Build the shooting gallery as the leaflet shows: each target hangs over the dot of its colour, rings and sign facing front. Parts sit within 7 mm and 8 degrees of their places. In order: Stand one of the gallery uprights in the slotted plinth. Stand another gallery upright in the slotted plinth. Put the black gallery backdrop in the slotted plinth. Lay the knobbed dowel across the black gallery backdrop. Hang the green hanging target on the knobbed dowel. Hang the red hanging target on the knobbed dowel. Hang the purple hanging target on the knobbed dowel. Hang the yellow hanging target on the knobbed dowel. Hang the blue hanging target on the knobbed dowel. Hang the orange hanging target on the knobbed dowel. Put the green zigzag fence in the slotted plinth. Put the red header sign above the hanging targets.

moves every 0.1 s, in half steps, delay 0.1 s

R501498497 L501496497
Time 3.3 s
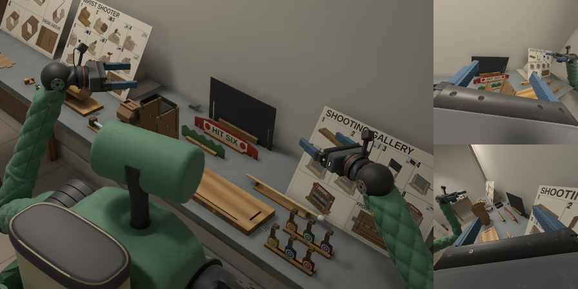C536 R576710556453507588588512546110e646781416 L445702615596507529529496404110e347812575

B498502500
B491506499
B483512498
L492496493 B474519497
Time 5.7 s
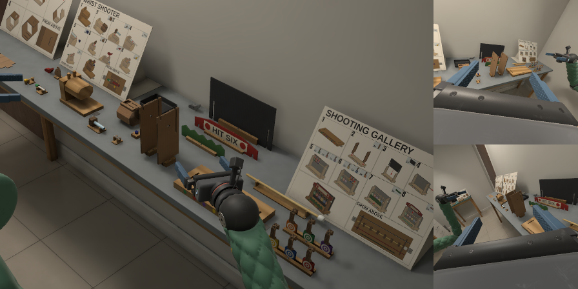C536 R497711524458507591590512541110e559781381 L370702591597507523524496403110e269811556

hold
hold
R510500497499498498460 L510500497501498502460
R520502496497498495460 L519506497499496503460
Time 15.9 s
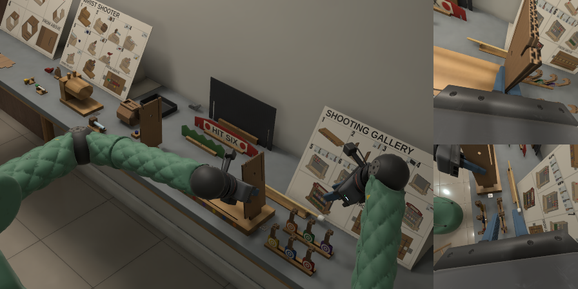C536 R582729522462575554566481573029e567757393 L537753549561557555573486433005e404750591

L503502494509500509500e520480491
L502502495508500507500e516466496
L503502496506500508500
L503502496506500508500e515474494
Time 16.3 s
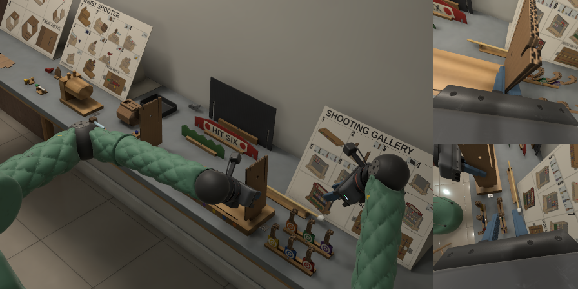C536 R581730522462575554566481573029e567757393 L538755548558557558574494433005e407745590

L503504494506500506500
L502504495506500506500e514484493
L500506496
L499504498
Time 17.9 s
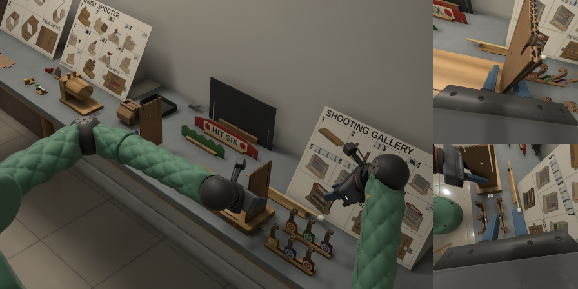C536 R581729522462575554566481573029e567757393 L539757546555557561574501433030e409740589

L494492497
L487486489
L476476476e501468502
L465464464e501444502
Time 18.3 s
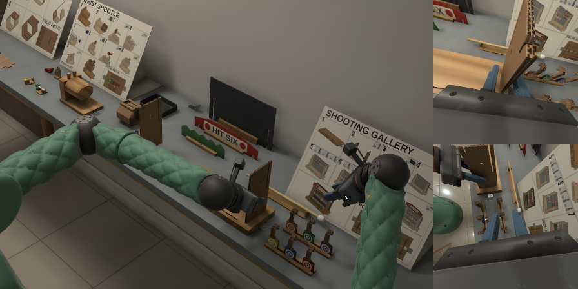C536 R581729522462575554566481573029e567757393 L538756545555557561574500433030e409739589

Re499502512 L457452457e500444500
L450448452500500500504e499430498
L446460470e487440505
L444470496e468468517
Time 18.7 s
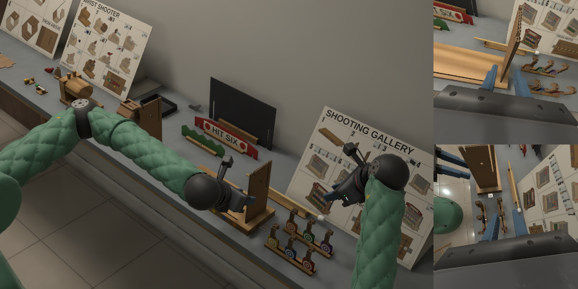C536 R581730522462575554566481573029e567757393 L529747536555557561574500433034e408725590

L436484529498500501500e447496528
L428494556e425508537
L424496570e408514544
L420496572e403512540
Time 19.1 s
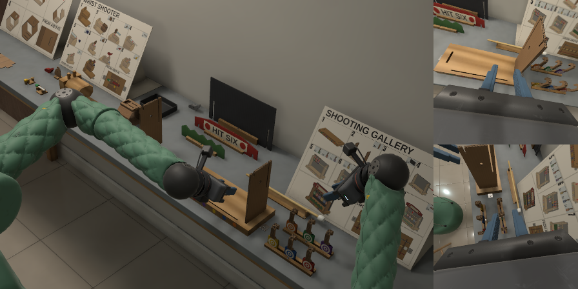C536 R581730522462575554566481573029e567757393 L515744543555557561574500433034e397720596

L419496570e396514539
L418498571e393516534
L420496572e394510527
L418498575e390512522
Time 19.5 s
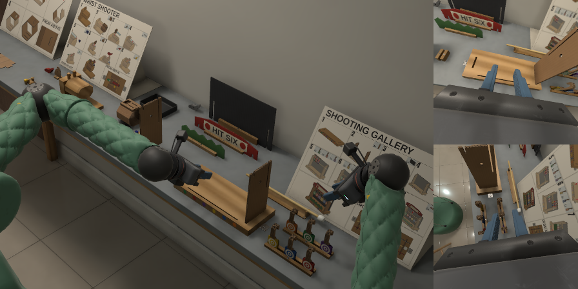C536 R581729522462575554566481573029e567757393 L498744559555557561574500432034e374722604

L417496573e386518520
L417496573e385514513
L420498572e387514508
L418498573e386516502
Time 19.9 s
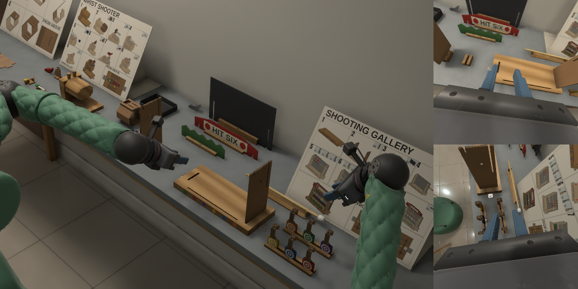C536 R581729522462575554566481573029e567757393 L481744574555557561574500433034e349723608

L418496573e383514496
Re499502512 L417496573e385512488
L420496572e389512486
L420494572e389510482
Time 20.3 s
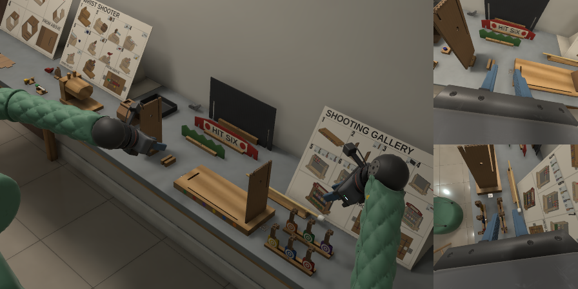C536 R581729522462575554566481573029e567758393 L464744590555557561574500433034e322726607

L418500571e397514476
L420498572e402514473
L442504565e427512477
L463512558e453510484
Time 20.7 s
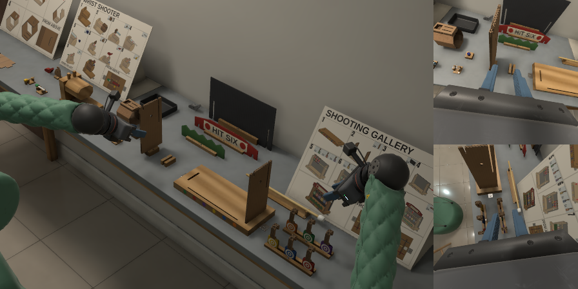C536 R581729522462575554566481573029e567757393 L448744605555557561574500433034e299727602

L488514542
L502512526
L504508512
hold
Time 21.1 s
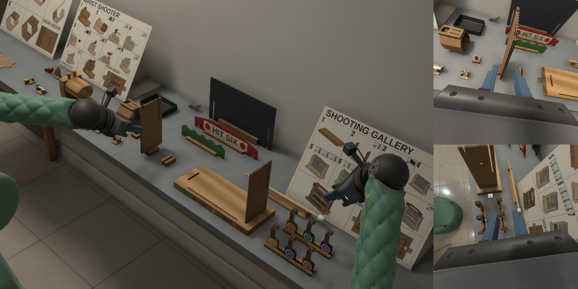C536 R581729522462575554566481573029e567757393 L446747613555558561574500433034e292729600

hold
hold
hold
hold
L500498500
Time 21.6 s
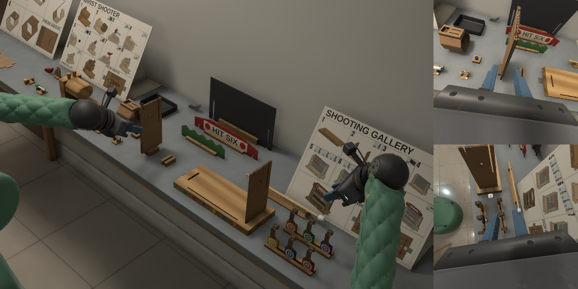C536 R581729522462575554566481573029e567757393 L446748613555557561574500433034e292729600

L502496499
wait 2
L499498498
hold
L500500500
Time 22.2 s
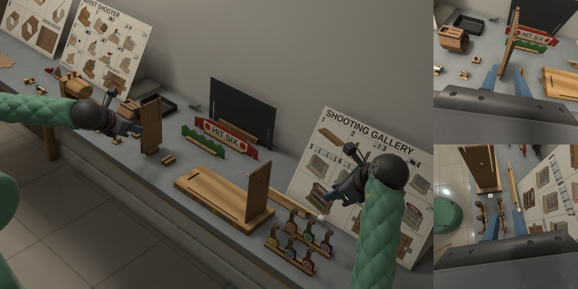C536 R581729522462575554566481573029e567757393 L447747613555557561574500433034e292729600

L504504507499498498500
L510512515
L521524527
L529532537
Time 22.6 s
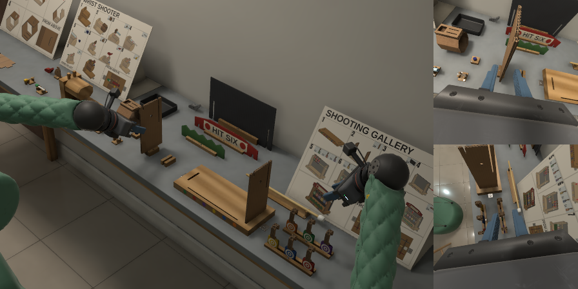C536 R581729522462575554566481573029e567757393 L448750615555557561574500433034e294730600

L532536540
L530532536e535514511
L522522525
L512510514
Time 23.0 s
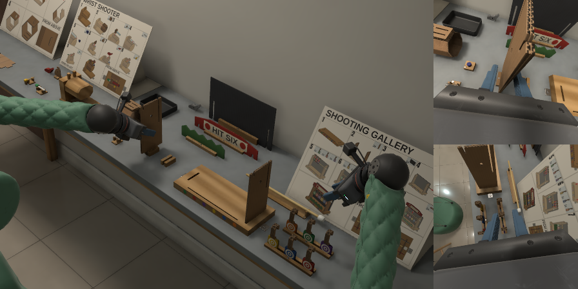C536 R581729522462575554566481573029e567757393 L455757624555558561574500433034e299733602

hold
hold
L497496499502500499466
hold
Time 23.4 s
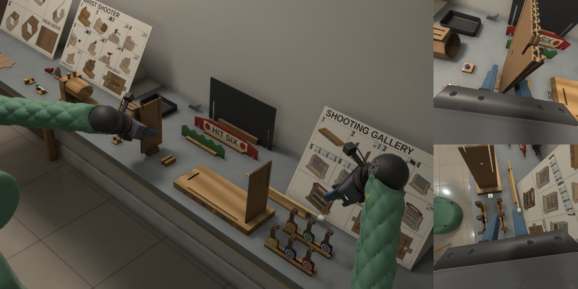C536 R581729522462575554566481573029e567757392 L456758625555557561575500433034e301733603

hold
hold
hold
hold
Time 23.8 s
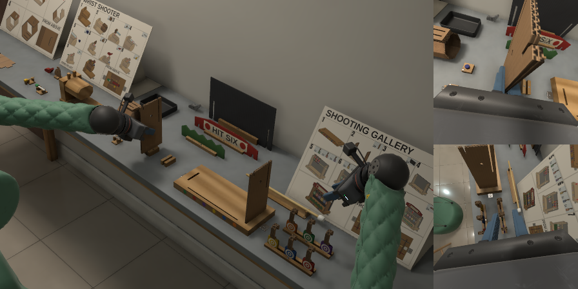C536 R581729522462575554566481573029e567757392 L456758625555557561574500433005e300734603

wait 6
L497486499
L497472499
L499452498
Re500504513 L505438493500500500500e519478506
L519442476496500497500e534476509
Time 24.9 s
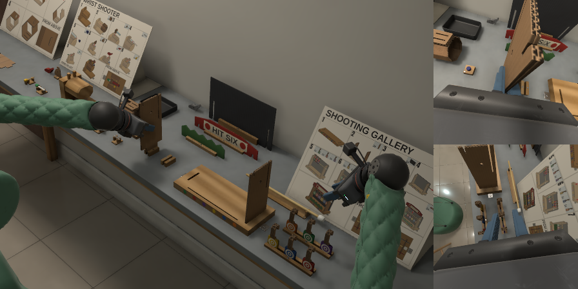C536 R581729522462575554566481573029e567757392 L456753625555557561575500433005e301732603

L536460461495500496500
L555480441495500496500
L570492427494500494500e587502519
L578500420494500492500e598508518
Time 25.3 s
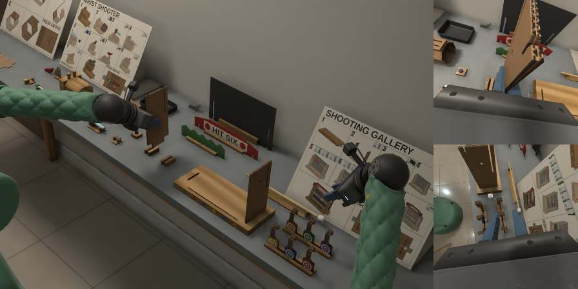C536 R581729522462575554566481573029e567757393 L464745617556557560574496433005e310728605

L580500417493502490500e601512515
L577500419494502492500e599508511
Re500506513 L569504425494500492500e597512508
L555508442496500493500e579518504
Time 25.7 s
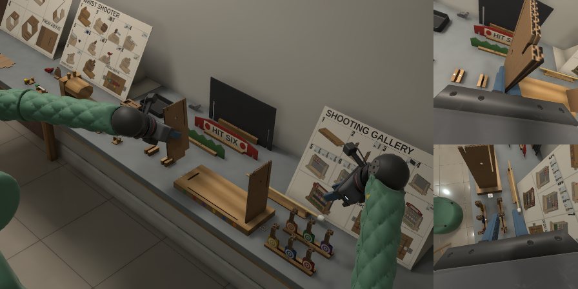C536 R581730522462575554566481573029e567757393 L481746600560557556574489433005e329729608

L538518457497500495500e557518501
L517524477e530518500
L506520490e516522501
L498512496e509516500
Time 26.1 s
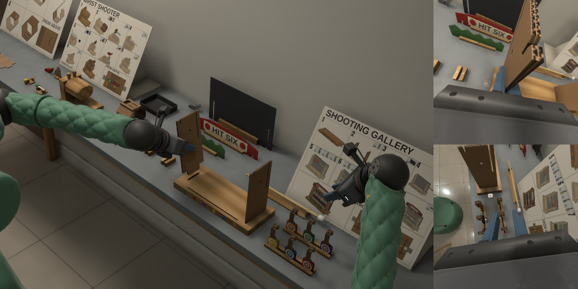C536 R581729522462575554566481573029e567757393 L490749591562556555573485434005e341731609

hold
hold
hold
hold
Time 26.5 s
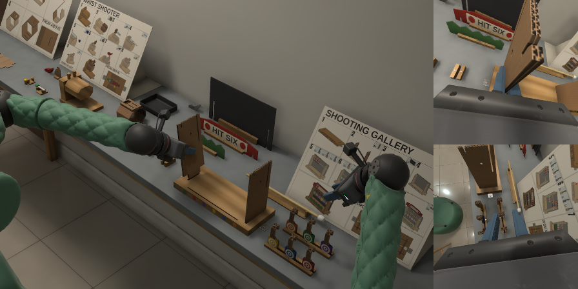C536 R581729522462575554566481573029e567757393 L491751590562556555573485434005e341732609

hold
L496498502
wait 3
L497500499
L497504499
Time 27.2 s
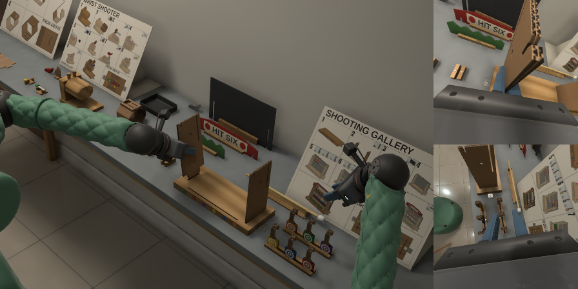C536 R581729522462575554566481573029e567757393 L491751590562556555573485434005e341733609

L496508502
L496506502499502498500
L497504499
L497500499500500500500
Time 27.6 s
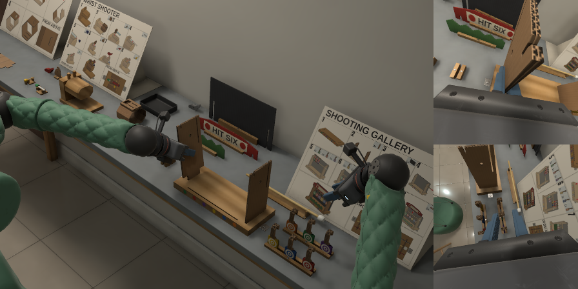C536 R581729522462575554566481573029e567757393 L490753591562556555573484433005e340734609

L496500500
L493500504
L491500505
L493500504502500504500
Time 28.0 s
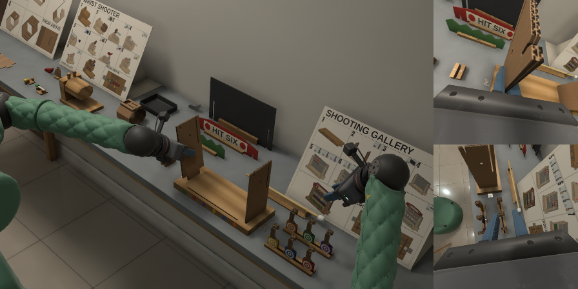C536 R582729522462575554566481573029e567757393 L490753591563556555573483433005e340734609

L497500499505500504500
L501500497506500508500
L503502496507500510500
L503502496510500511500
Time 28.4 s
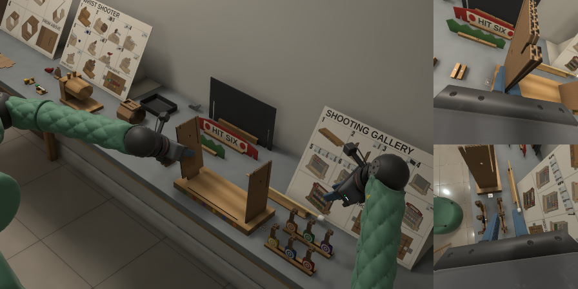C536 R581729522462575554566481573029e567757393 L490754591562556555573486433006e340734609

L502502495509500509500
L502504495508500507500
L502506495506500508500
L503504496506500508500
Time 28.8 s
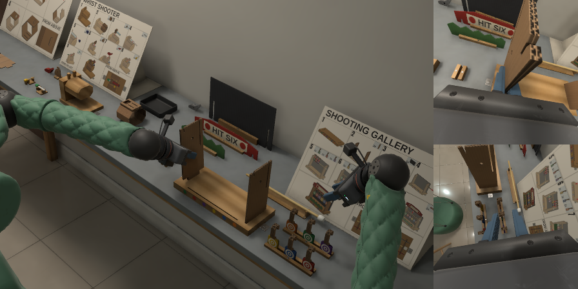C536 R581729522462575554566481573029e567757393 L492755590558557558574494433006e344732609

L503504496506500508500
L501506497e518496500
L499508498
hold
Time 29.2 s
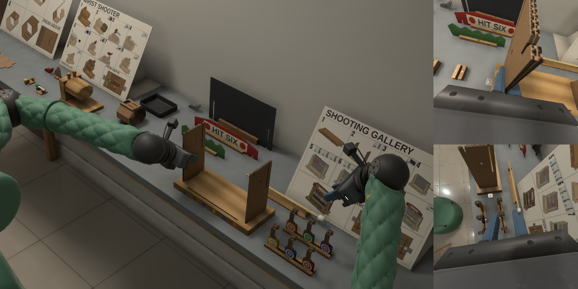C536 R581729522462575554566481573029e567757393 L493757589555557561574500433005e348731608

hold
L497498499
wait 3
L497498499500500500525
hold
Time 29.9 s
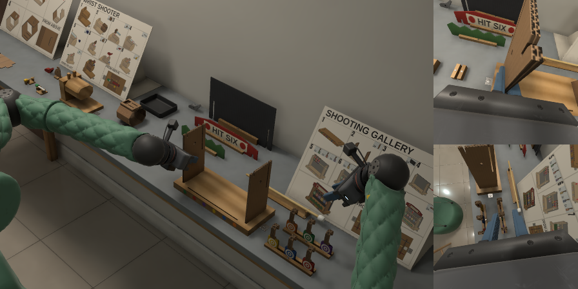C536 R581729522462575554566481573029e567757393 L493757589556557561574500433005e348731608

hold
hold
hold
hold
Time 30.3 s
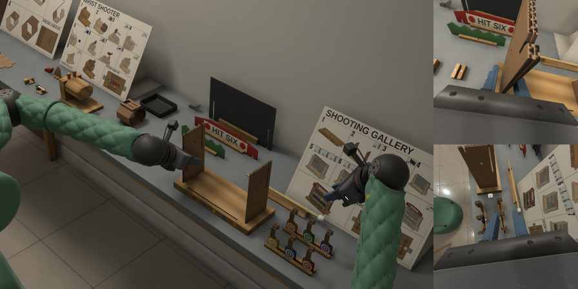C536 R581729522462575554566481573029e567757393 L493757589555557561574500433030e348731608

L496494497
L491490491
L481480481
L469468467
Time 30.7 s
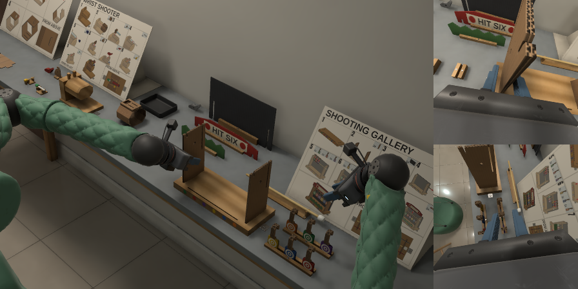C536 R581729522462575554566481573029e567757393 L492756587555557561574500433030e348731608

L457456457
L450448452501502502500e488476499
Re500504513 L454448463502504504495e483470502
L463450486502510508500e470468500
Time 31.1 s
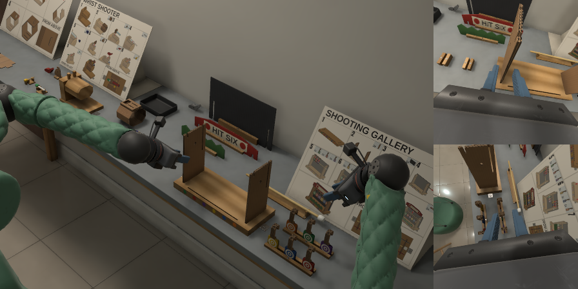C536 R581729522462575554566481573029e567756392 L483747579556557560573501432030e345727608

L473456512502516512500
L478450536502520517500
L479450550502526521500
L477450555503528523500
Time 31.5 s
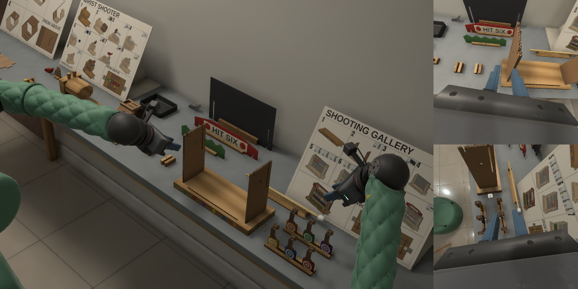C536 R581729522462575554566481573029e567757393 L478738582557562555564509423025e336720608

L482448555505530522500
L487450557506530524500
L494456557506530524500e486474496
L506464558506530524500e504478498
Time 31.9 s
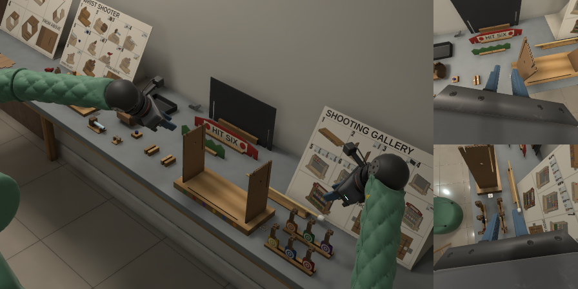C536 R581729522462575554566481573029e567757393 L475728594556570545543522412025e326714607

L518472560505530522500e522484499
L532482560503530523500
L543488561505528522500
L555494561506528524500
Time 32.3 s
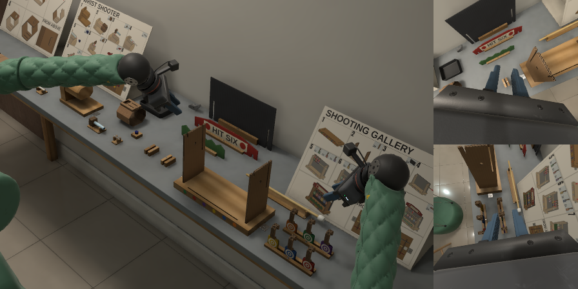C536 R581729522462575554566481573029e567757393 L480723607552578535518530406025e329709606

L560500563506530524500
L560500563505530522500
L562502567505530522500e596490494
L564500566506530524500
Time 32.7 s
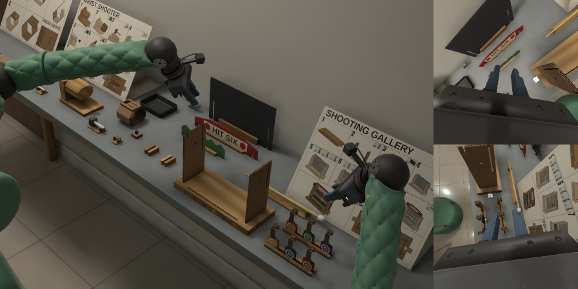C536 R581729522462575554566481573029e567757393 L494724621544586527491534406025e344707606

L562500562508528523500
L562502562507528521500
L561502565507528521500
L563500568506530524500
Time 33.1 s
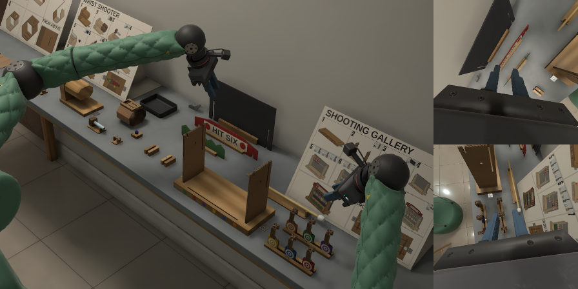C536 R581729522462575554566481573029e567757392 L508724635534592522466533412025e364703603

L561500565506528524500
L560500561507528521500
L553506558508524519500
L540522547506518515500
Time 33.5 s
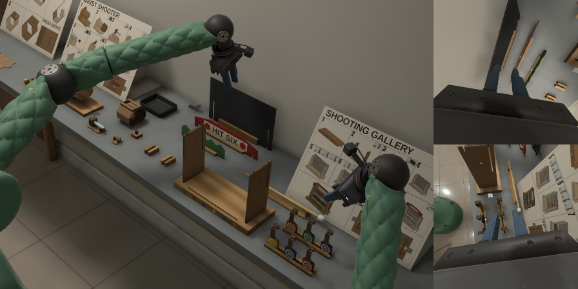C536 R582730522462575554566481573029e567757392 L522725649523596518443528423025e390701595

L527532533506512511500
L513530520
L503522510
hold
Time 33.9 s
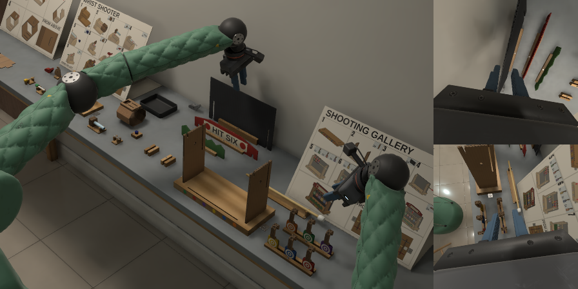C536 R581730522462575554566481573029e567757393 L528732655518597519435526428025e405702588

L496498497500500500500
hold
hold
L498504501
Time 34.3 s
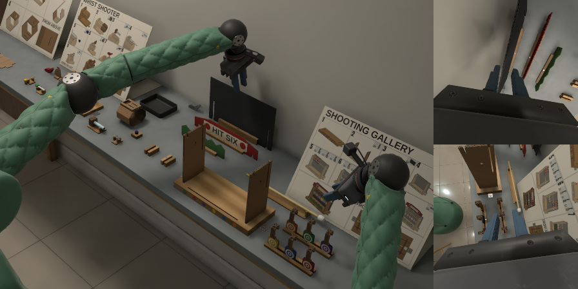C536 R581729522462575554566481573029e567757392 L528732655518597519435526428025e406703588

L499512503
L501522502
L504528503
L504530503
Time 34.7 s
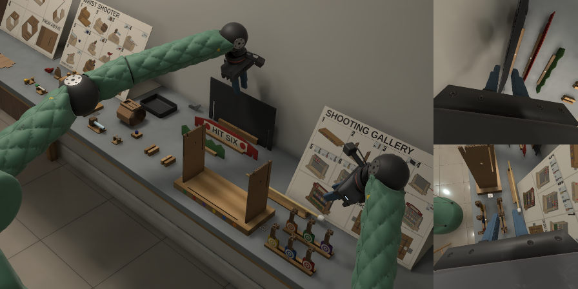C536 R581729522462575554566481573029e567757392 L529736656517597519435526428025e407704588

L502526504
L499518503
L498512501502500499500
hold
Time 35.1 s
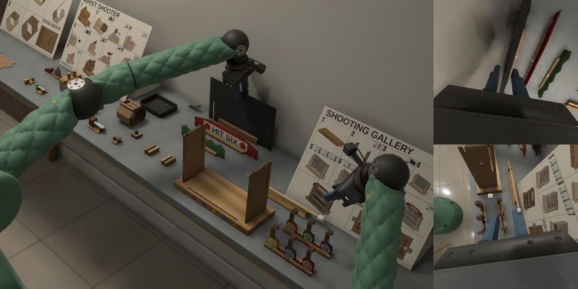C536 R581729522462575554566481573029e567757392 L530741657517597519435526428025e408707588

hold
hold
L497498499500500500475
hold
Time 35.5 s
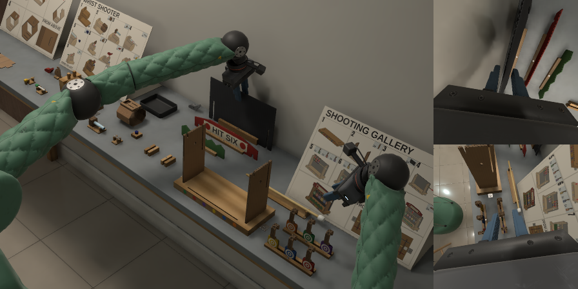C536 R581729522462575554566481573029e567757392 L530742657518596520435526429025e408708588

hold
L495496498
hold
hold
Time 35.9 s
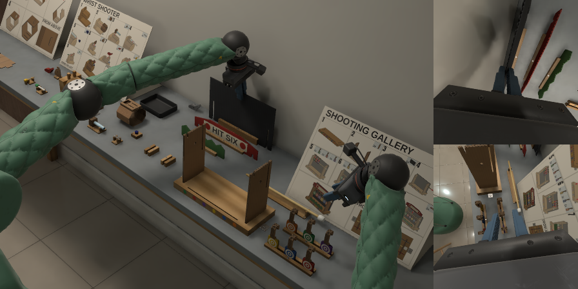C536 R581729522462575554566481573029e567757392 L530742657517597519435525428007e408708588

hold
hold
L498488501
L498480501
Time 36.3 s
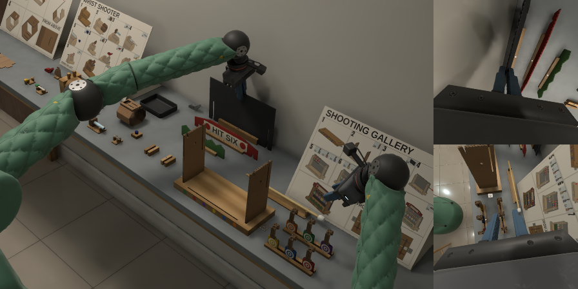C536 R581729522462575554566481573029e567757392 L530742657516597518435524428006e409708587

L498470501
L497464499
L496450497
L496438493
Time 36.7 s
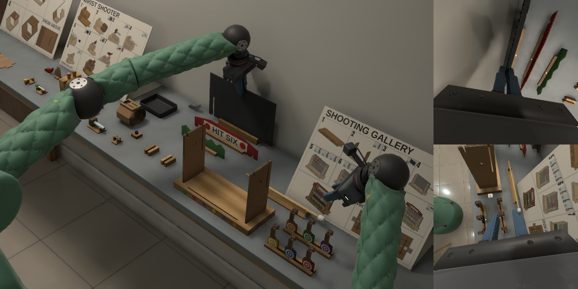C536 R581729522462575554566481573029e567757392 L530737657516597518435524428006e411705586

L495420478
L493408461
L491398453498500501500
L491400448495500503500
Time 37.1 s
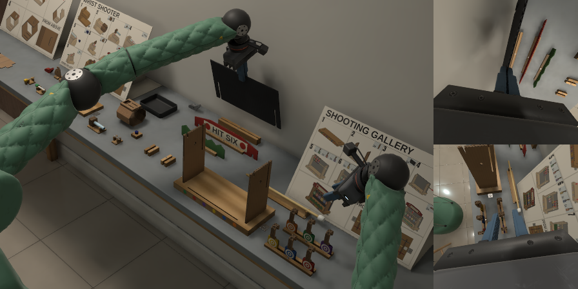C536 R581729522462575554566481573029e567757392 L529720652517597520435526428002e409698585

L491404444494500506500
L489406445493500508500
L488406439491500509500
L488412430490500507500
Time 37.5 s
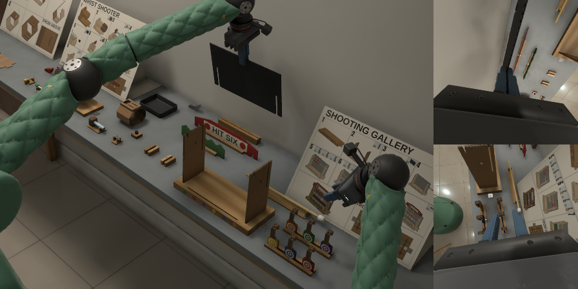C536 R582729522462575554566481573029e567757392 L528700640513598515434519427002e411687579

L485428420492500506500
L484442406492500506500
L484462397492500506500
L485480395492500506500
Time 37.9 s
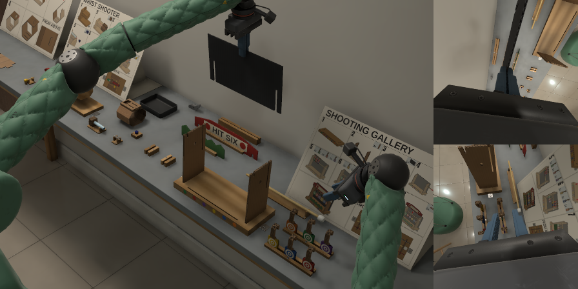C536 R581729522462575554566481573029e567757393 L526686622508599510433513426002e411678576

L485492390494500506500e494490501
L486498388494500506500e487472493
L484498389493500504500e488468490
L486498388493500504500e494466485
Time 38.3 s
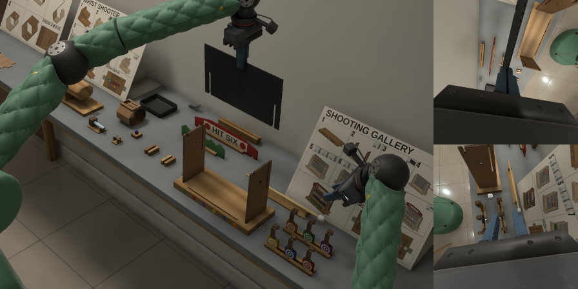C536 R582730522462575554566481573029e567757393 L524684600504600506433507426002e404674578

L487500394493500504500e500470482
L487502403493500504500e509482486
L488512427495500503500
L491522448495500503500
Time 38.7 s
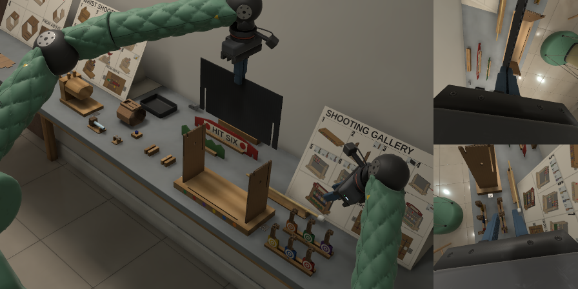C536 R581729522462575554566481573029e567757393 L521685578501600502433502426002e399665576

L494526472
L496522488
L496512497
hold
